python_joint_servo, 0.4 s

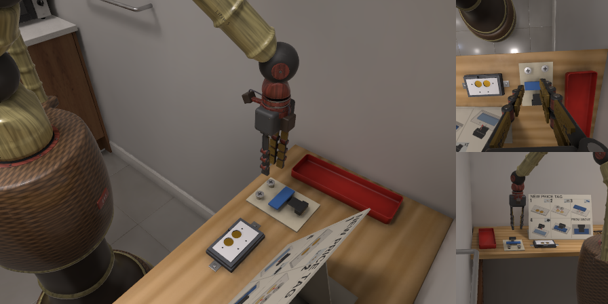R joints -6 29 25 82 0 43 40, 663 65 141, 1 0 -100, 56 83 0, 34. Torso joints 266. Camera 648 -595 729, -11 76 -64, 99 13 -2
arm.servo_j([-0.101, 0.501, 0.440, 1.437, -0.001, 0.752, 0.700])
arm.gripper.move(0.034)
torso.move(0.266)

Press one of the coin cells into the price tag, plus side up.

arm.servo_j([-0.102, 0.511, 0.460, 1.448, -0.001, 0.711, 0.700])
